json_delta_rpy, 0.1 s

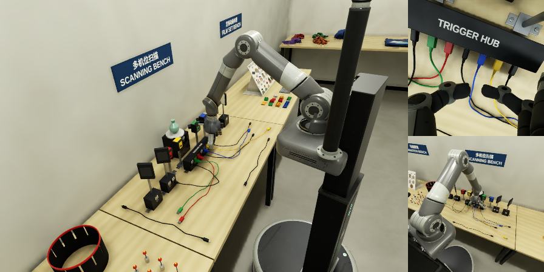R 607 74 89, 2 5 -100, 51 -86 -4, 17, tips 0 -21 158, 30 119 162, 0 19 160, -30 125 157. Base. Camera -272 1027 956, 60 -60 -52, -74 -67 -8

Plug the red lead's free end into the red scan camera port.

{"arm": {"position": {"x": -9.0, "y": 21.3, "z": 3.1}, "rotation": {"roll": -0.2, "pitch": -0.2, "yaw": 4.5}}}
